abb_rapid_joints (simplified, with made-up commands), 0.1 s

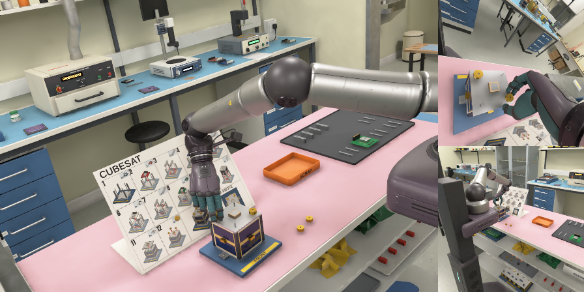R joints -42 77 -43 53 -110 -94 37, 530 311 987, 0 -1 -100, -81 59 0, 27, tips 15 25 124, 24 67 125, 6 68 125, -10 40 66, -21 39 59. Torso joints 851. Base. Camera -223 833 1585, 73 -55 -41, -64 -75 -14
MoveAbsJ [-41.9,76.8,-42.8,52.8,-109.6,-93.7,36.8], v10, fine, tool0;
g_MoveTo 27.4;
Set_thumb [15.2,25.4,124.3];
Set_index [23.9,67.4,125.0];
Set_middle [6.5,68.1,125.2];
Set_ring [-10.0,39.9,65.7];
Set_little [-21.0,38.7,59.2];
Set_torso [851.4];
Set_base [0.0,0.0,0.0];

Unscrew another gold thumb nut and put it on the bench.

MoveAbsJ [-46.0,68.5,-42.4,74.9,-94.8,-74.6,51.8], v1000, fine, tool0;
g_MoveTo 27.9;
Set_thumb [15.5,25.7,124.2];
Set_index [23.9,68.3,125.0];
Set_middle [6.5,68.3,125.2];
Set_ring [-10.0,40.4,65.9];
Set_little [-20.6,38.7,59.1];
